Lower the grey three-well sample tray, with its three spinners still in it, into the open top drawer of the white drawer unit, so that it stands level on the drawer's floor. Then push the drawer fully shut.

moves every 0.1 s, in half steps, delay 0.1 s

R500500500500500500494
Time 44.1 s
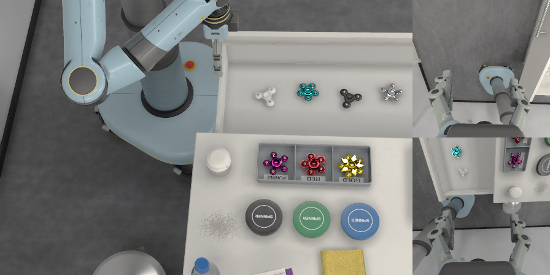C562 R477816473500600500493500400104e412775430 L544841617499600501492501400104e470809623

R508508495498500500500
R519522487496500500482
R538542475494500500500
R555562464492500501480
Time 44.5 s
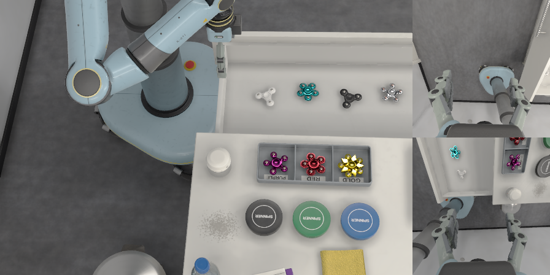C562 R480818471500600499493499400087e413781433 L544841617499600501492501400104e470809623

R565576457490500501500
R569580453488500501479
R571580453486498501500
R573582452486498501478
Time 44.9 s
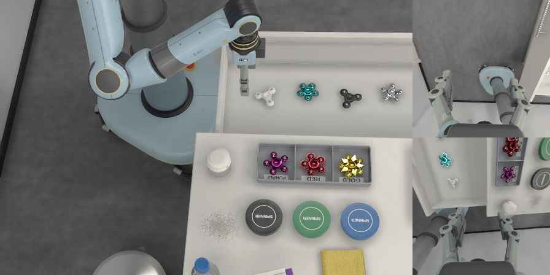C562 R494833462499600494493494400061e419800450 L544841617499600501492501400104e470809623

R573582454486498499500
R575580452486500499479
R575580452486500499500
R575580452486498499481
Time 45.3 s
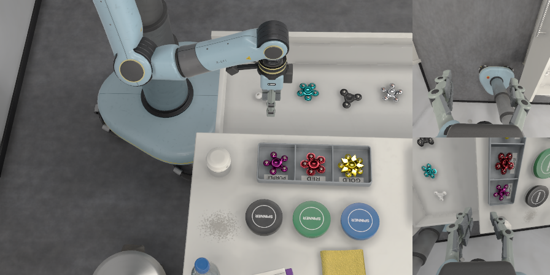C562 R509849453498599486493486401033e430809464 L544841617499600501492501400104e470809623

R573578454486498497500
R569574455486498497489
R557562464488498499500
R542544473
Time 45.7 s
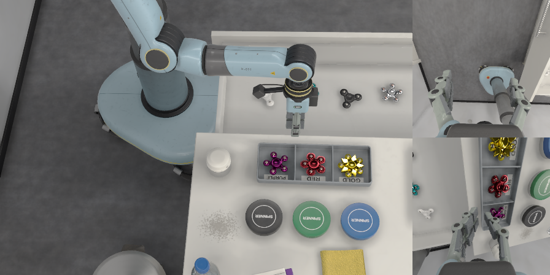C562 R523865444497598478494478403014e445809472 L544841617499600501492501400104e470809623

R525524484494500496500
hold
R502500498
R500498498
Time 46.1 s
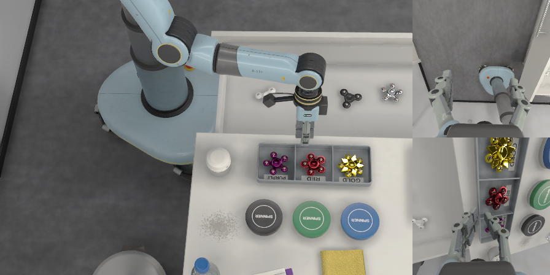C562 R528870442498597476493475403014e452807475 L544841617499600501492501400104e470809623

hold
R500502500
R500512500500502500500
R500522500 L498498500
R502528500
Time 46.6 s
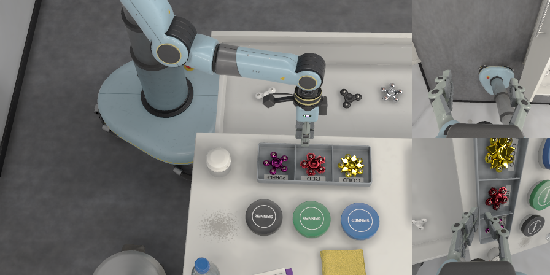C562 R528871442498597475493475403014e452807475 L544841617499600501492501400104e470809623

R500530500
R498528500
R498524500
hold
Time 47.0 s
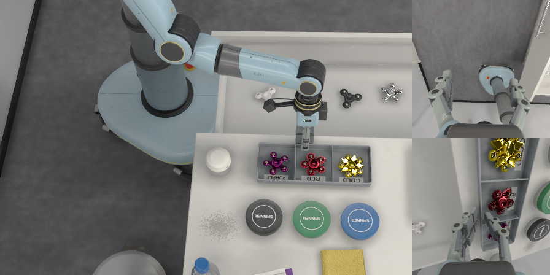C562 R528877441498597475493475403014e453807476 L544841617499600501492501400104e470809623

R500504500
hold
hold
R498498500500500500486
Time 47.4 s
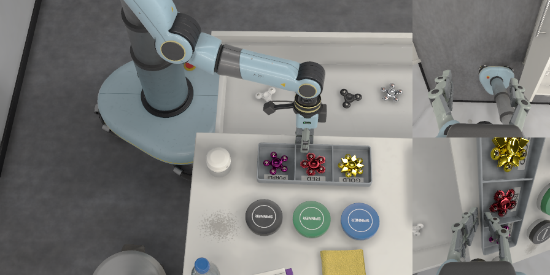C562 R528878441498597475492475403014e454806477 L544841617499600501492501400104e470809623

hold
R500500502
hold
hold
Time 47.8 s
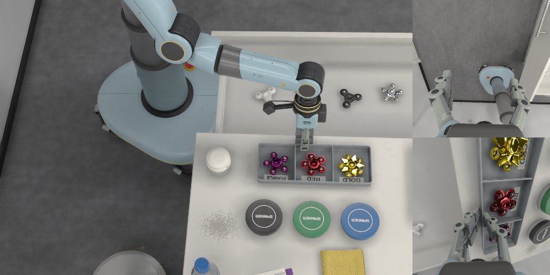C562 R528878441498597475492475403004e454807476 L544841617499600501492501400104e470809623

R500488500
R500470500
R500456498
R500456498
